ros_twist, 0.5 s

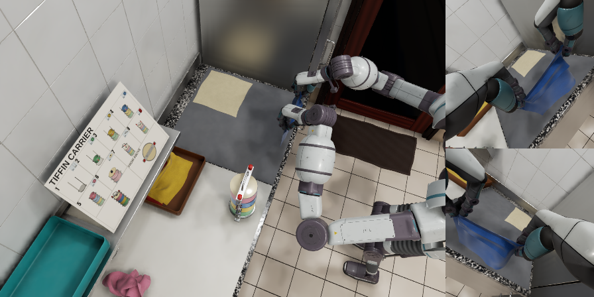R 714 -241 204, 9 1 -100, 99 6 10, 0, tips 19 47 154, 28 63 155, 6 61 154. L 714 -57 200, 10 0 -99, -93 35 -9, 0, tips 21 -48 153, 31 -64 155, 6 -62 155. Base. Camera 629 892 1519, 20 -47 -86, -92 -39 0

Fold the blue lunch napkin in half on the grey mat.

right_twist: {linear: {x: 0.042, y: 0.020, z: -0.038}, angular: {x: -0.02, y: 0.03, z: -0.01}}
right_gripper: {position: 0.000}
right_thumb: {thumb_x: 0.000, thumb_y: 0.000, thumb_z: 0.000}
right_index: {index_x: 0.000, index_y: 0.000, index_z: 0.000}
right_middle: {middle_x: 0.000, middle_y: 0.000, middle_z: 0.000}
left_twist: {linear: {x: 0.040, y: 0.020, z: -0.038}, angular: {x: -0.01, y: 0.03, z: 0.02}}
left_gripper: {position: 0.000}
left_thumb: {thumb_x: 0.000, thumb_y: 0.000, thumb_z: 0.000}
left_index: {index_x: 0.000, index_y: 0.000, index_z: 0.000}
left_middle: {middle_x: 0.000, middle_y: 0.000, middle_z: 0.000}
cmd_vel: {linear: {x: 0.000, y: 0.000}, angular: {z: 0.000}}
